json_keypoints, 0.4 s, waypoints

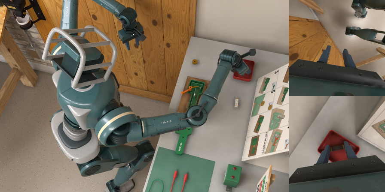R 719 -223 27, 54 -4 -84, -9 -100 0, 45. L 338 161 89, -2 0 -100, -100 6 2, 40. Base. Camera -85 -829 1532, 19 44 -88, 84 -54 -8
{"right": {"points": [654.3, -217.9, 127.6, 722.3, -190.9, 27.2, 716.7, -255.4, 26.9]}, "left": {"points": [340.6, 160.7, 208.5, 308.2, 162.7, 89.1, 368.3, 159.3, 88.0]}, "base": [0.0, 0.0, 0.000]}

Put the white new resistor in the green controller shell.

{"right": {"points": [653.2, -217.9, 131.1, 721.8, -183.4, 30.6, 714.9, -262.8, 30.2]}}
